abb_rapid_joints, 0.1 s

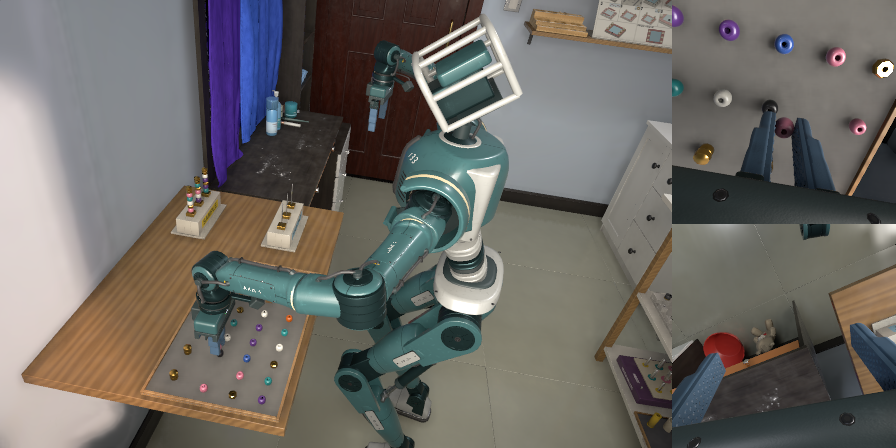R joints 123 72 -87 125 -60 111 -121, 302 -291 300, 0 0 -100, 0 100 0, 110. L joints 103 84 -116 92 91 -78 18, 393 520 57, 0 0 -100, -19 98 0, 16. Torso joints 332. Base. Camera -13 1121 883, 23 -79 -57, -94 -34 10
T_ROB_R: MoveAbsJ [122.7,72.3,-86.7,125.0,-60.3,111.4,-121.2], vmax, fine, tool0;
T_ROB_R: g_MoveTo 110.0;
T_ROB_L: MoveAbsJ [103.2,84.0,-115.7,91.5,91.0,-77.6,18.0], vmax, fine, tool0;
T_ROB_L: g_MoveTo 16.4;
Set_torso [331.9];
Set_base [0.0,0.0,0.0];

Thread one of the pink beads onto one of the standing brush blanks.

T_ROB_R: MoveAbsJ [122.9,72.2,-86.6,124.8,-60.1,111.6,-121.2], vmax, fine, tool0;
T_ROB_L: MoveAbsJ [108.0,81.7,-118.0,98.6,91.2,-79.8,27.0], vmax, fine, tool0;
T_ROB_L: g_MoveTo 11.9;
Set_torso [329.7];
